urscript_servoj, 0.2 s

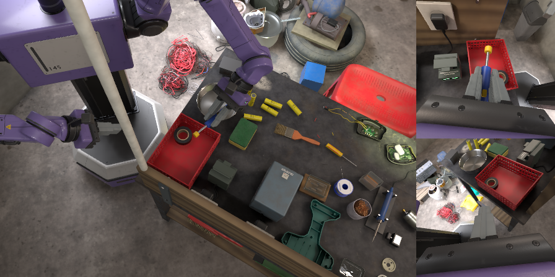R joints 114 37 73 121 122 39 -40, 362 78 180, -12 75 -65, 99 10 -7, 0. L joints 166 10 -43 122 -152 83 -162, 400 357 181, 35 -65 -67, -88 -47 0, 18. Torso joints 638. Camera 812 195 1086, -36 14 -92, 26 97 4
servoj([1.9939, 0.6385, 1.2657, 2.1134, 2.1327, 0.6817, -0.7000]) # right
rq_move(255) # right
servoj([2.8984, 0.1719, -0.7537, 2.1243, -2.6476, 1.4443, -2.8285]) # left
rq_move(205) # left
set_torso([0.638])

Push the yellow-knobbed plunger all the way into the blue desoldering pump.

servoj([1.9200, 0.4662, 1.2849, 1.9682, 2.1072, 0.6535, -0.7530]) # right
servoj([2.9438, 0.1272, -0.6319, 2.2348, -2.6985, 1.4305, -2.8868]) # left
rq_move(255) # left
